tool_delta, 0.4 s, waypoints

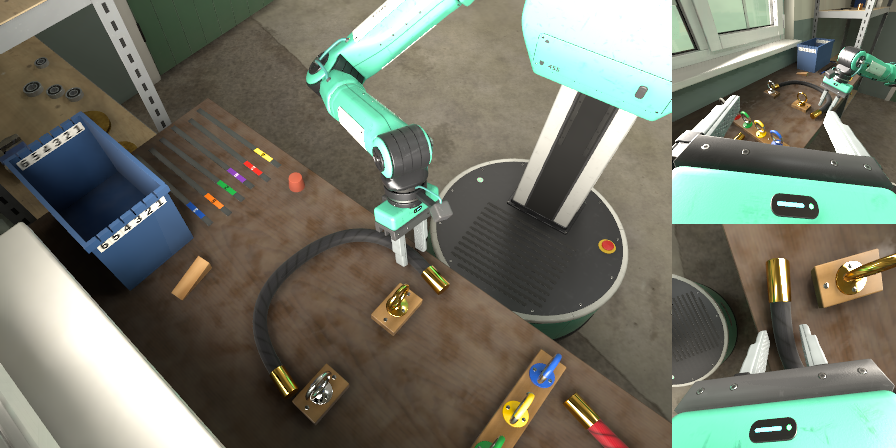R 92 780 435, 11 94 -32, -74 -14 -65, 40. L 423 530 232, -98 17 6, 9 20 97, 110. Camera 805, -5 84 54, 100 6 0

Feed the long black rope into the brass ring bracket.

R500500506499501500460 L500500500500500500500
